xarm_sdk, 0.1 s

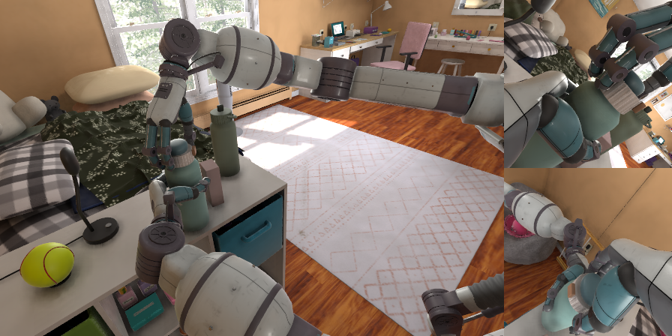R 933 -68 230, 0 0 -100, 27 96 0, 76, tips 21 10 153, 30 106 154, 6 106 154. L 922 -89 137, -41 -90 -16, -91 42 0, 58, tips 21 -19 152, 30 -98 153, 6 -96 154. Camera 690 455 540, 11 -82 -56, -99 -9 -6
right.set_servo_cartesian([933.4, -67.6, 229.7, 179.8, -0.3, 164.4])
right.set_gripper_position(540)
right.move_thumb(21.5, 10.1, 153.0)
right.move_index(30.0, 105.8, 154.5)
right.move_middle(6.3, 106.3, 154.3)
left.set_servo_cartesian([921.7, -89.2, 137.3, -179.3, -80.6, -115.2])
left.set_gripper_position(412)
left.move_thumb(21.5, -19.0, 152.2)
left.move_index(29.8, -97.9, 153.3)
left.move_middle(5.9, -96.4, 154.4)

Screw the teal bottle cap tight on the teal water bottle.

right.set_servo_cartesian([932.9, -66.8, 230.9, 180.1, -0.6, 168.7])
right.set_gripper_position(403)
right.move_thumb(21.5, 21.1, 153.0)
right.move_index(30.0, 94.9, 154.4)
right.move_middle(5.3, 95.3, 154.3)
left.set_servo_cartesian([921.4, -89.1, 137.3, -178.4, -80.4, -116.1])
left.set_gripper_position(308)
left.move_thumb(23.6, -49.1, 147.2)
left.move_index(29.6, -78.0, 151.1)
left.move_middle(6.1, -82.6, 150.5)
